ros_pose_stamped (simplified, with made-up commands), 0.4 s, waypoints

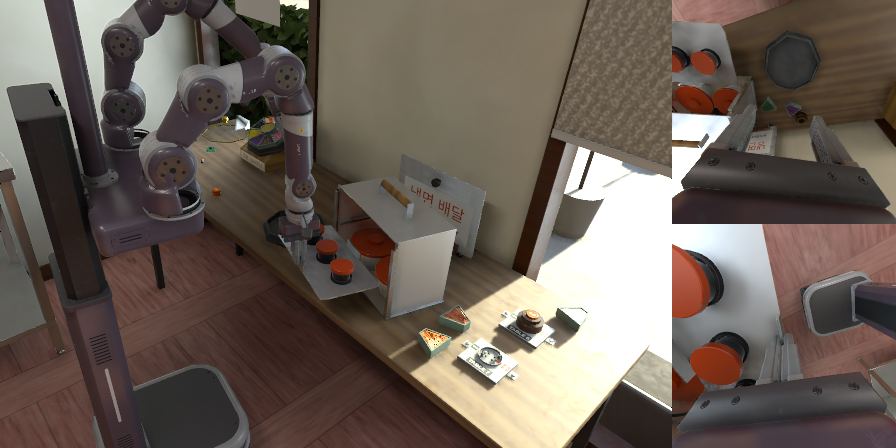R 351 -227 144, -1 1 -100, -99 12 1, 4. L 470 76 362, 24 -6 -97, 26 97 0, 75. Base. Camera -185 -1197 946, 47 70 -53, 85 -53 5
right_pose: {position: {x: 0.3515, y: -0.2270, z: 0.1443}, orientation: {x: 0.663, y: -0.749, z: -0.006, w: 0.000}}
right_gripper: {position: 0.0035}
left_pose: {position: {x: 0.4696, y: 0.0760, z: 0.3624}, orientation: {x: 0.128, y: 0.984, z: -0.015, w: 0.124}}
left_gripper: {position: 0.0755}
base: {forward: 0.0000, left: 0.0000, turn_left: 0.000}

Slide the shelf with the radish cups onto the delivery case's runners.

right_pose: {position: {x: 0.4103, y: -0.2343, z: 0.1460}, orientation: {x: 0.663, y: -0.749, z: 0.014, w: -0.009}}
right_gripper: {position: 0.0000}
left_pose: {position: {x: 0.4696, y: 0.0766, z: 0.3624}, orientation: {x: 0.128, y: 0.984, z: -0.014, w: 0.123}}
base: {forward: 0.0001, left: 0.0001, turn_left: 0.000}
